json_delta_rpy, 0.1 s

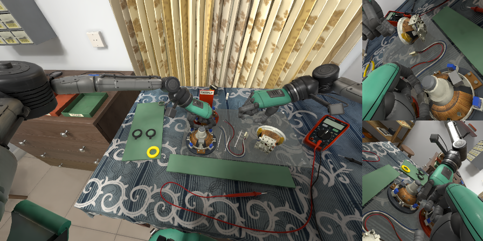R 542 -75 107, -9 33 -94, -26 90 34, 22, tips 17 21 106, 17 73 108, 6 44 74, -10 40 66, -22 39 59. L 519 79 47, 1 -4 -100, -19 98 -4, 7, tips 17 -31 107, 18 -62 109, 7 -45 63, -10 -43 56, -22 -42 51. Base. Head 18 36. Camera 171 27 473, 63 25 -73, 30 -95 -6

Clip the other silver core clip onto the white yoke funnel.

{"left": {"position": {"x": 0.2, "y": -0.9, "z": -3.1}, "grip": 0.00}}
